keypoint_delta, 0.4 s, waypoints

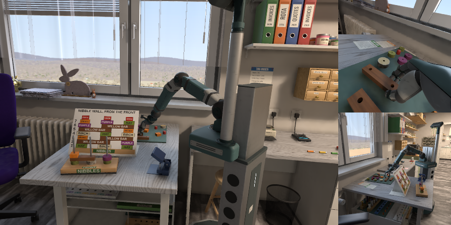R -204 556 1616, -38 92 -11, -28 0 96, 26, tips 15 23 124, 24 65 125, 7 62 125. Base. Camera 1341, 1 23 97, 100 -4 0

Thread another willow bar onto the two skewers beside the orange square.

R502431494492498514501498486t502517496i499491497m499492496
